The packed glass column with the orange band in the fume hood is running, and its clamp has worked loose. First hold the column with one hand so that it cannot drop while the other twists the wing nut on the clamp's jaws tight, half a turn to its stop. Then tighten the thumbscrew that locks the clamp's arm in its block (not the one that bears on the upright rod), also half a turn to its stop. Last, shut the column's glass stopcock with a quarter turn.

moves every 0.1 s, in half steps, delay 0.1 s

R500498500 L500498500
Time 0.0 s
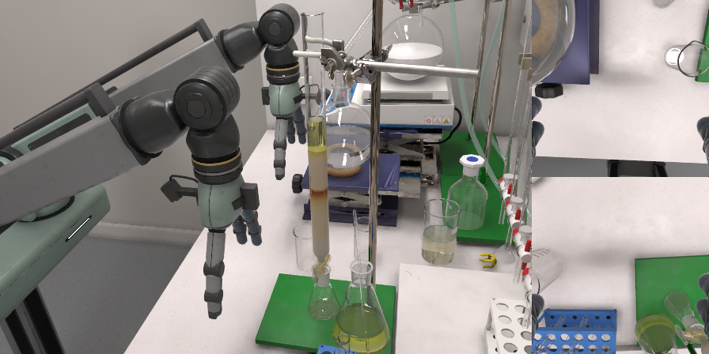C529 R480607379500600500526500597126t500425646i512574647m488574647e458556385 L502605461500600500474500403126t500575645i512426647m488426647e480555467

R500494500 L498494500
R500486500e500488500 L498486500e500488500
R498472500e498474500 L498472500e500474500
R498456500e498458500 L500456500e500456502
R498442500e500446500 L500442500e502444500
R500432500e500436500 L500432500e500436500
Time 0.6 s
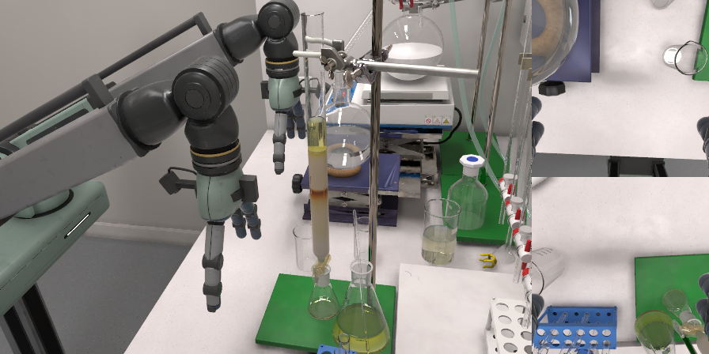C529 R480602379500600500526500597126t500425646i512574647m488574647e458549385 L502600461500600500474500403126t500575645i512426647m488426647e480548467

R500438500e500442500 L498438500e500442500
R498450500e500452500 L498450500e500452500
R498454502e498456500 L500454500e500456500
R498454500e500456500 L500454500e500456500
R500458500e500458500 L500458500e500458500
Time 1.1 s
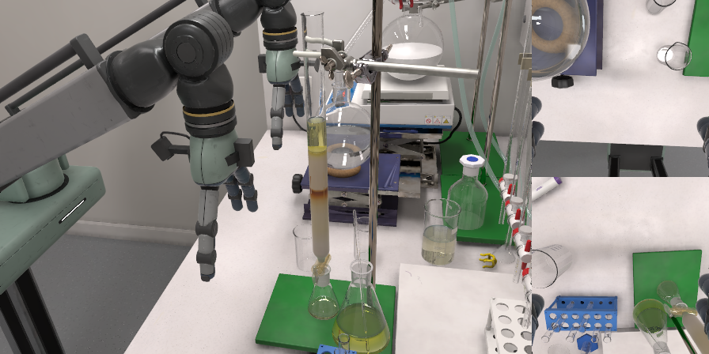C529 R480590379500600500526500597126t500425646i512574647m488574647e458538385 L502588461500600500474500403126t500575645i512426647m488426647e480537467

R500452500e500454500 L498452500e500454500
R500452500e500452500 L500452500e500454500
R498452500e500454500 L498452500e500454500
R498450500e498452500 L498450500e500452500
R498448500e500450500 L498448500e500450500
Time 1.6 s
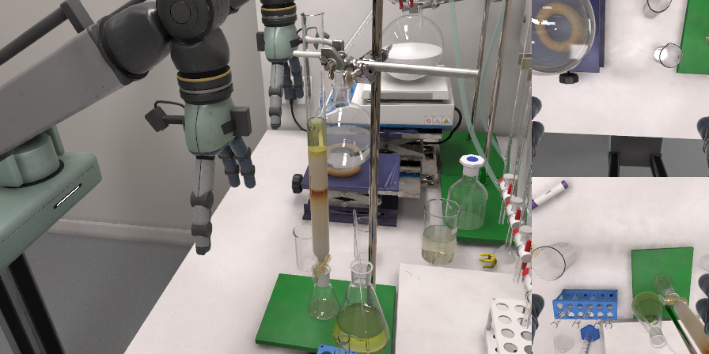C529 R480580379500600500526500597126t500425646i512574647m488574647e458528385 L502579461500600500474500403126t500575645i512426647m488426647e480527467

R500446500e500448500 L500446500e500448500
R500452500e500452500 L500452500e500454500
R500456500e500458500 L500456500e500458500
R498460500e500460500 L498460500e500460500
R498466502e498466500 L498466500e498466500
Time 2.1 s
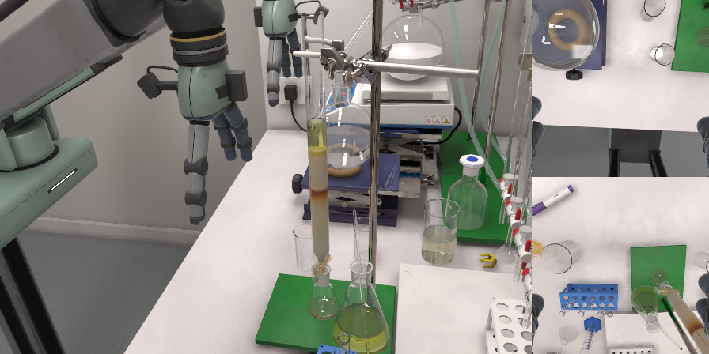C529 R480570379500600500526500597126t500425646i512574647m488574647e458518385 L502568461500600500474500403126t500575645i512426647m488426647e480517467

R498478502e498478500 L498478500e500480500
hold
R500496500
hold
hold
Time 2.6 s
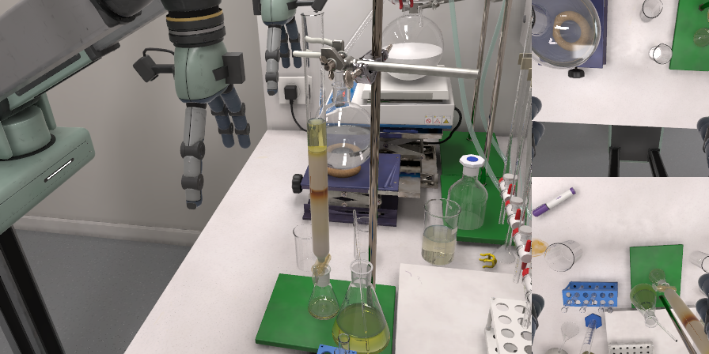C529 R480567379500600500526500597126t500425646i512574647m488574647e458516385 L502565461500600500474500403126t500575645i512426647m488426647e480514467

hold
hold
hold
hold
L500498500
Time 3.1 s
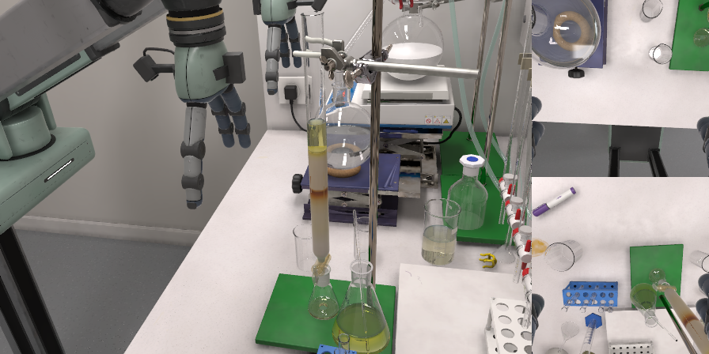C529 R480567379500600500526500597126t500425646i512574647m488574647e458515385 L502565461500600500474500403126t500575645i512426647m488426647e480514467

hold
hold
hold
R500494500506498497500t500504500i500496500m500496500 L496500497494508499500t500496500i500505500m500505500
R500490500515496492500t500512500i500488500m500488500 L493504493487518496500t500488500i500512500m500512500
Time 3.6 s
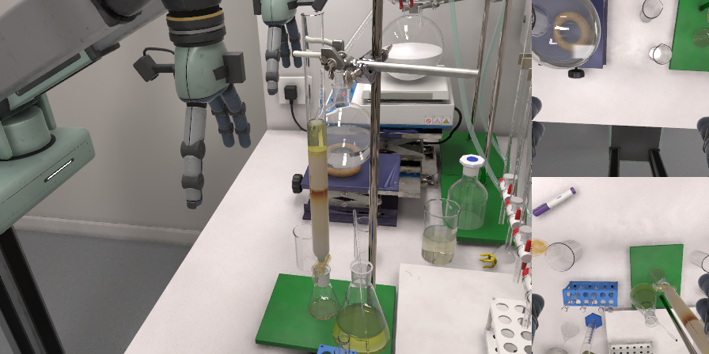C529 R480567379500600500526500597126t500425646i512574647m488574647e458515384 L502565461500600500474500403126t500575645i512426647m488426647e480514467

R502482498524492487500 L490508485477532493500t500488500i500512500m500512500
R503476496532492482500t500510499i500489499m500489499 L487512480470540490500t500490500i500511500m500511500
R505472495537492479500t500507499i500490499m500490499 L486516474464544489500t500493500i500511500m500511500
R507474495539492477500t500506500i500489500m500489500 L486518474462546487500t500494500i500511500m500511500
R509474495539492477500t500506500i500488500m500488500 L488518471460544485500t500494500i500511500m500511500
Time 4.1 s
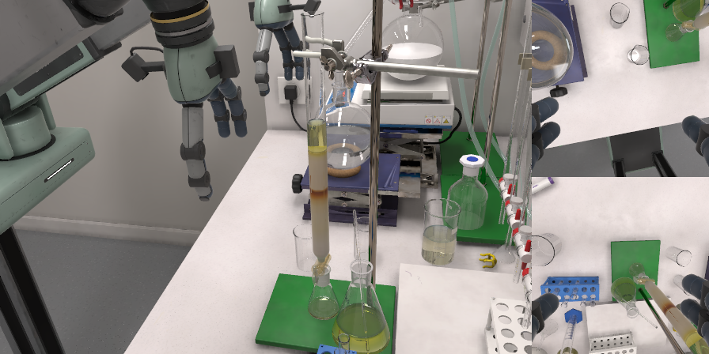C529 R481563379511597521519477595100t500440645i512556646m488556646e452513372 L500568456504598480450485415099t500560646i512444647m488444647e475519474

R511474494539494475500t500506500i500487500m500487500 L488518471459544481500t500494500i500511500m500511500
R513474494539496475500t500507500i500488500m500488500 L488520471457540480500t500493500i500511500m500511500
R513476494539498475500t500508500i500488500m500488500 L488520469455538478500t500492500i500511500m500511500
R515476494539500475500t500509500i500488500m500488500 L490520469454534476500t500491500i500505500m500505500
R517476494539500475500t500509500i500488500m500488500 L491522467454530474500t500491500i500505500m500505500
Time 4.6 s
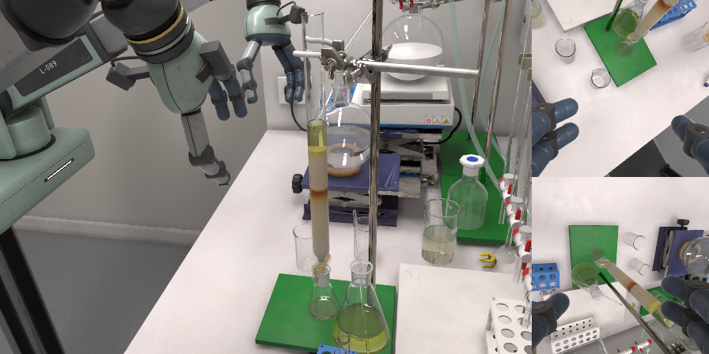C529 R484557378526584548509448585073t500450646i512539647m488539647e447517358 L497572449506586449423471442074t500550646i512459647m488459647e470530484

R519476493539502475500t500509500i500488500m500488500 L493522465454526470500t500491500i500504500m500504500
R522478495539504475500t500509500i500489500m500489500 L493526463451522468500t500492500
R521478493539506475500t500512500i500495500m500495500 L495526460451518466500t500499499i500504499m500504499
R524478495539506473500t500512500i500496500m500496500 L496528458451512464500t500489498i500511498m500511498
R525478493539506473500t500512500i500498500m500498500 L498528454451506462500t500495499i500504499m500504499
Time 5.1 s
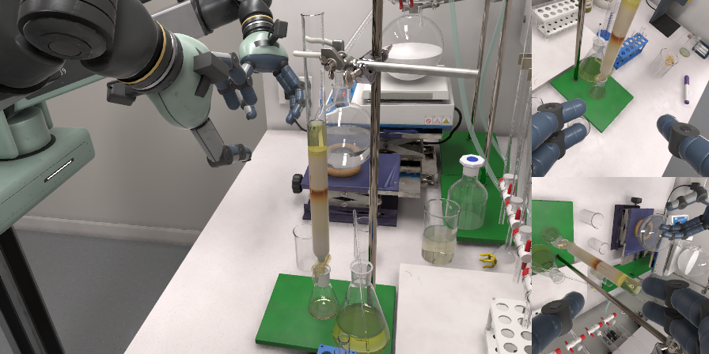C529 R489552378542560568499425567044t500464646i512525647m488525647e443525347 L496577440511561421409475468059t500540646i512465646m488465646e465548491

R527478494539508473500t500502500i500497500m500497500 L497530450451498462500t500486498i500508499m500508499
R529478492539510475500t500510497i500490497m500490497 L499532448452490462500t500502501i500494501m500494501
R529478494537510475500t500504499i500498499m500498499 L503532445454482462500t500504501
R531480494537510475500t500514497i500492498m500492498 L504534441459472463500
R531480494537512475500t500500502i500505502m500505502 L508534438463464467500
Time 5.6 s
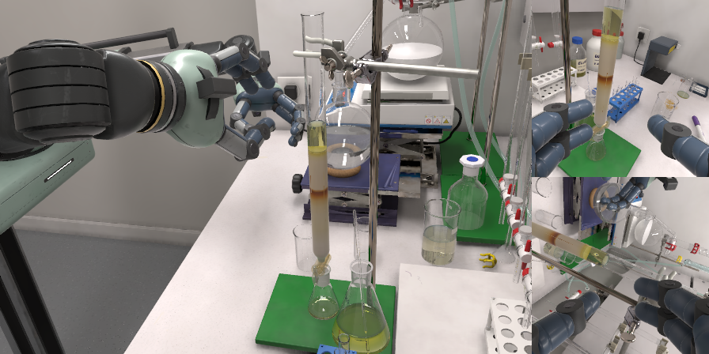C529 R496547376555530578486411544026t500476644i512519645m488519645e442537342 L497583428528524407405492469052t500535645i512466646m488466646e454572487

R529482492536512479500 L508532440472460473500i500499500m500499500
R525484493530512482500t500495502 L509528446479462481500
R522488495522508487500 L507520459488468487500
R516490498515506490500i500501500m500501500 L506516471493476493500
R508494501509504495500 L502508484
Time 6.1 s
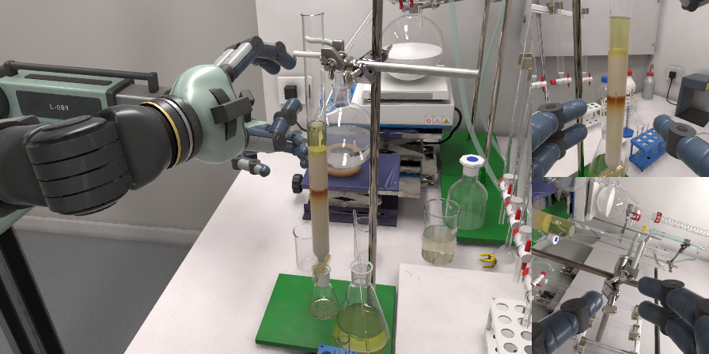C529 R502543375563504577476406524030t500476646i512523647m488523647e443546341 L500589417554501416416500446056t500537646i512464646m488464647e442586474

L501502492498494498500
L500498498
hold
R500498500
hold
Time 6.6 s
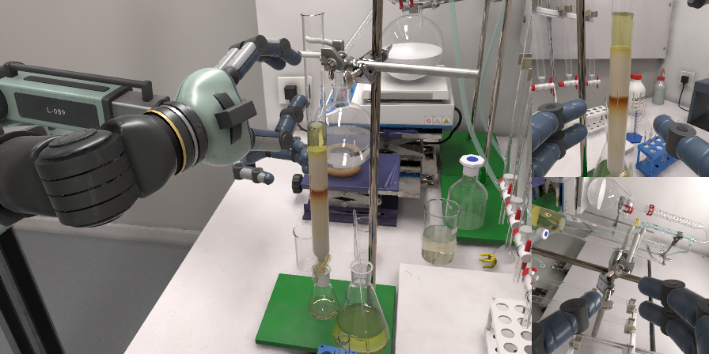C529 R503542375565500576474406522031t500476646i512523647m488523647e443547342 L500590415557500418418500443056t500537646i512464646m488464647e441587473

hold
R500496502
L498496502
hold
hold
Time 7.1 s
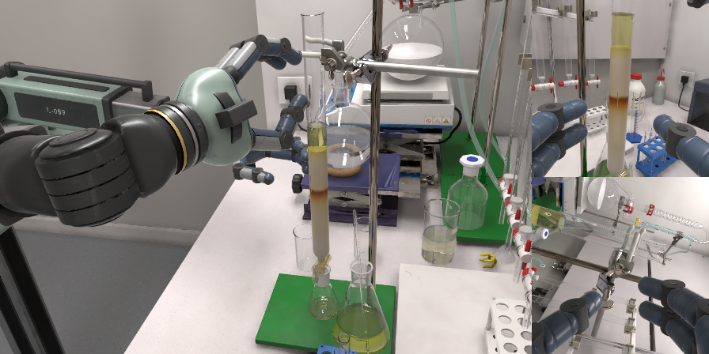C529 R503542375565500576474406522031t500476646i512523647m488523647e443547342 L500590415557500418418500443056t500537646i512464646m488464647e441587473

hold
hold
hold
R501498506510500511500t500506500i500495500m500495500 L507500491t500495500i500505500m500505500
R503498510524502525500 L515500480
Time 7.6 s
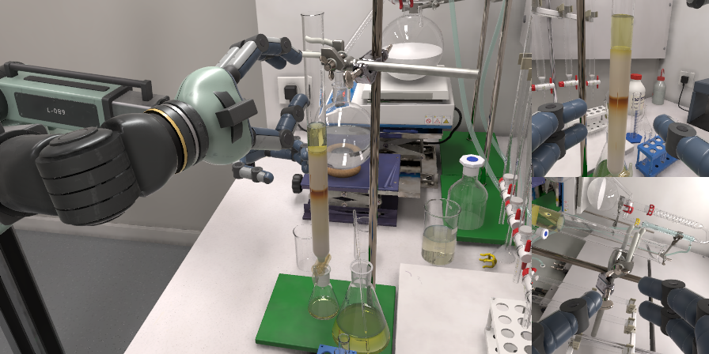C529 R503542375565500576475406522031t500476646i512523647m488523647e443547342 L500590415557500418418500443056t500537646i512464646m488464647e441587473

R508498517540504545500i500495500m500495500 L527502464t500495500i500505500m500505500
R511498523553506561500t500505500i500494500m500494500 L536502453500498500500t500495500i500505500m500505500
R514498526562506570500t500503499i500497499m500497499 L541504446i500502500m500502500
R514498526566506572500t500507497i500495498m500495498 L541504446t500493498i500505499m500505499
R514500526566508572500t500503499i500498499m500498499 L534502453t500497500i500502500m500502500
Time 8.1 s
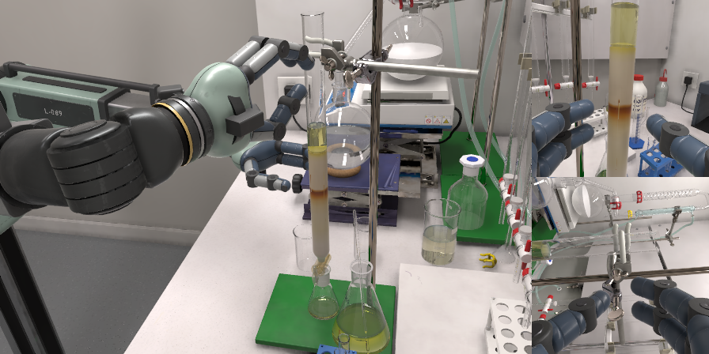C529 R505542379567500574513402488015t500484645i512516646m488516646e444547347 L507590406558500418418500442042t500530646i512470647m488470647e449588464

R514500526566506570500t500506498i500496499m500496499 L525502464t500494498i500505499m500505499
R511498523556506559500t500508497i500493498m500493498 L515500480t500497501i500504501m500504501
R508498517544504544500t500497501i500502501m500502501 Lt500496500i500504500m500504500
R505498509526504527500i500503501m500503501 Lt500497501i500504501m500504501
Rt500493503i500504502m500504502 L498498500t500496500i500505500m500505500
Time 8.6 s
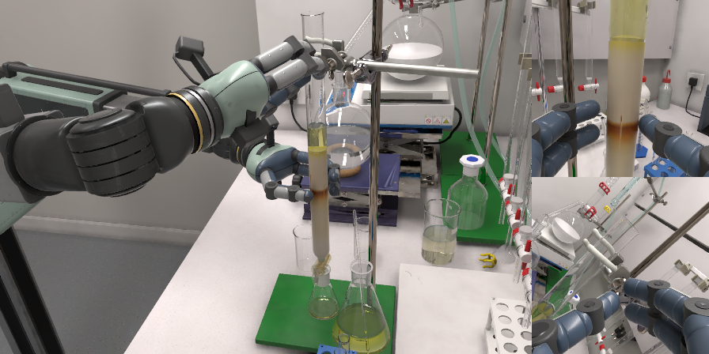C529 R508542383570500571550430450005t500489643i512512645m488512645e444547352 L511591400558500418418500442030t500523645i512476647m488476647e453588460

R500498502 Lt500496500i500505500m500505500
Lt500496500i500505500m500505500
Lt500498500i500505500m500505500
Lt500499500i500501500m500501500
Lt500494498i500504498m500504498
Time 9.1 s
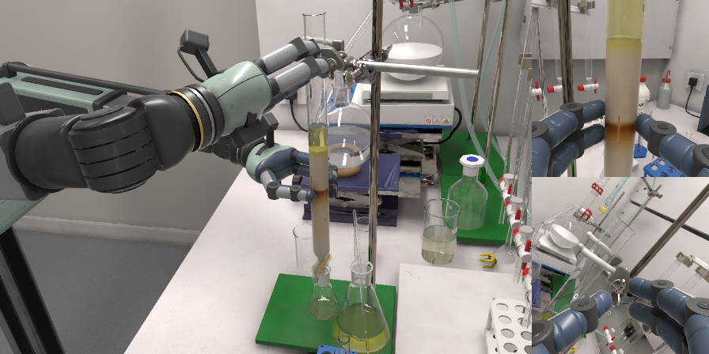C529 R508542384571500571552433448013t500484645i512515647m488515647e444547353 L511591400558500418418500442023t500521646i512481647m488481647e453588460

Lt500490496i500507497m500507497
R500498502 Lt500487495i500509497m500509497
R503498506
R507498509
R510498513500498502500
